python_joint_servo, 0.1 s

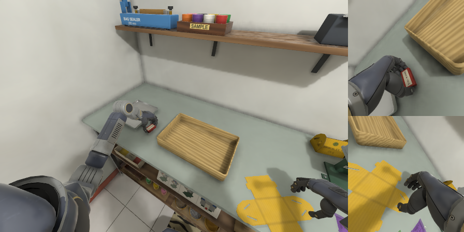R joints 90 29 -47 117 54 -104 -31, 359 -374 865, 0 0 -100, 95 30 0, 55, tips 15 12 124, 21 82 125, 4 82 125, -12 82 122, -28 84 109. L joints 46 46 -45 77 47 -76 -23, 588 291 816, 0 0 -100, -91 42 0, 56, tips 15 -12 124, 21 -83 125, 4 -83 125, -12 -79 122, -28 -81 110. Torso joints 498. Base. Camera 114 21 1371, 73 19 -66, 25 -97 0
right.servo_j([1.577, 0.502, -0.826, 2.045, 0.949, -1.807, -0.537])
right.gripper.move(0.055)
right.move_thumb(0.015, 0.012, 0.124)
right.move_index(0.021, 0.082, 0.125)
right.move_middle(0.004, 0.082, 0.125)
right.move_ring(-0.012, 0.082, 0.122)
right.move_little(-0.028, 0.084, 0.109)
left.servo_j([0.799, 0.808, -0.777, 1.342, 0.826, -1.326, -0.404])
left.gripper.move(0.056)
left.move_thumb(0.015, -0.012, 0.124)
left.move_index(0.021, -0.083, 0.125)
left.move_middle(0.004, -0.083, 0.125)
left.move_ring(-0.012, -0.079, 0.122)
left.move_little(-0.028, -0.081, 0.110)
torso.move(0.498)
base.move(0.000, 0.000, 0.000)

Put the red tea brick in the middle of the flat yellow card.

right.servo_j([1.566, 0.510, -0.827, 2.042, 0.953, -1.805, -0.532])
right.move_ring(-0.012, 0.083, 0.122)
left.servo_j([0.798, 0.811, -0.776, 1.344, 0.826, -1.330, -0.401])
left.gripper.move(0.041)
left.move_thumb(0.015, -0.023, 0.123)
left.move_index(0.021, -0.076, 0.125)
left.move_middle(0.004, -0.080, 0.125)
left.move_little(-0.027, -0.081, 0.110)
